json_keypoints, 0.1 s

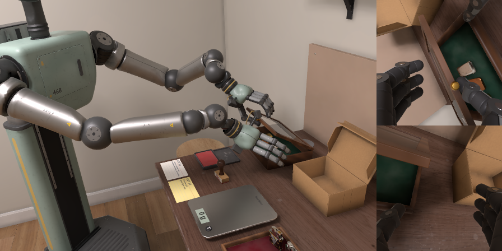R 803 172 79, 67 35 -65, 70 -60 40, 104, tips 0 -61 145, 23 60 147, 0 60 147, -23 60 147. L 732 304 149, 75 4 -66, -66 4 -75, 48, tips 0 34 145, 23 -31 146, 0 -31 146, -23 -31 146. Camera 1049 -742 640, -47 78 -42, 87 48 -9
{"right": {"points": [722.7, 129.4, 157.5, 760.4, 208.5, 54.8, 846.6, 134.7, 104.0], "thumb": [0.0, -60.9, 144.7], "index": [23.0, 60.5, 146.8], "middle": [0.0, 60.5, 146.8], "ring": [-23.0, 60.5, 146.8]}, "left": {"points": [642.6, 299.5, 228.9, 710.0, 305.5, 124.2, 754.9, 302.9, 174.8], "thumb": [0.0, 34.0, 144.8], "index": [23.0, -31.4, 146.2], "middle": [0.0, -31.4, 146.2], "ring": [-23.0, -31.5, 146.2]}}

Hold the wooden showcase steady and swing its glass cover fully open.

{"right": {"points": [722.5, 130.6, 150.4, 761.2, 208.4, 46.9, 847.0, 134.1, 97.9], "thumb": [0.0, -62.1, 144.8], "index": [23.0, 61.0, 146.5], "middle": [0.0, 61.0, 146.5], "ring": [-23.0, 61.0, 146.5]}, "left": {"points": [662.6, 313.0, 261.8, 732.2, 324.0, 159.1, 775.2, 312.3, 208.6], "thumb": [0.0, 32.5, 144.7], "index": [23.0, -31.9, 145.8], "middle": [0.0, -31.9, 145.8], "ring": [-23.0, -31.9, 145.8]}}
